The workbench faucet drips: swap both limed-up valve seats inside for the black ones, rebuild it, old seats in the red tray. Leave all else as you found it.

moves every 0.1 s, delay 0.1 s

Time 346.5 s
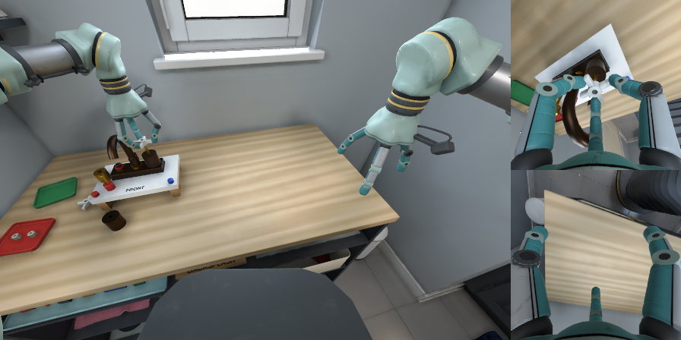C544 R572577333500600500400500498142t500418647i571541647m429541647e625537292 L416582368499600499597502524037t500530647i521487645m479487645e396524300

L500507498
L500507498
L500507498500500499500
L500507498
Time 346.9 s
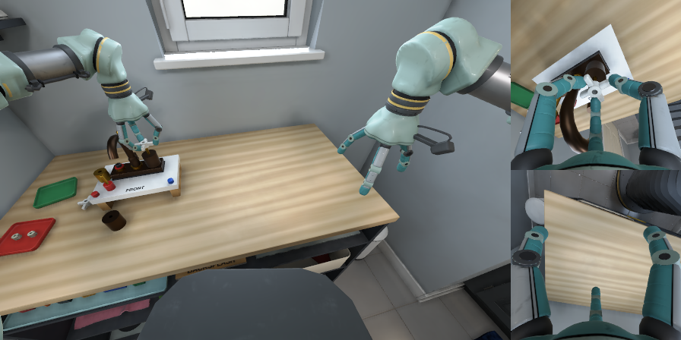C544 R572577333500600500400500498142t500418647i571541647m429541647e625537292 L416585368499600500597501524037t500530647i521487645m479487645e395525300

L500507499
L500507499
L500507499
L500507498
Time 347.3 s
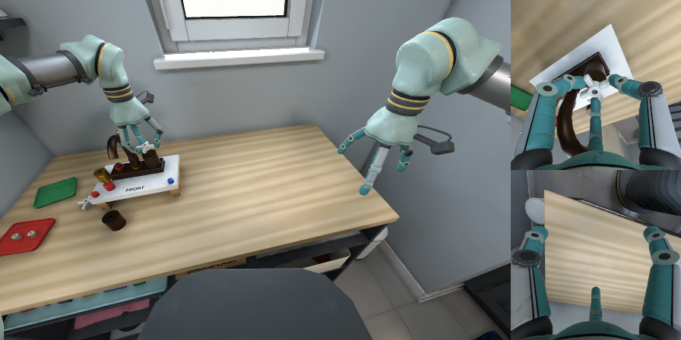C544 R572577333500600500400500498142t500418647i571541647m429541647e625537292 L416587368500600500597500524037t500530647i521487645m479487645e395527300

L500507498
L500507498
L500507499
L501506499
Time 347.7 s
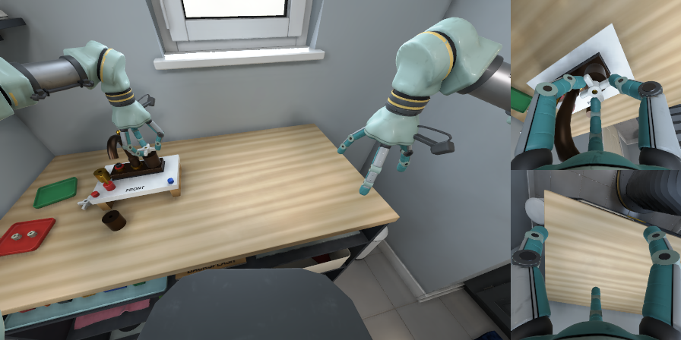C544 R572577333500600500400500498142t500418647i571541647m429541647e625537292 L416590368500600500597500524037t500530647i521487645m479487645e394528300

hold
hold
hold
hold
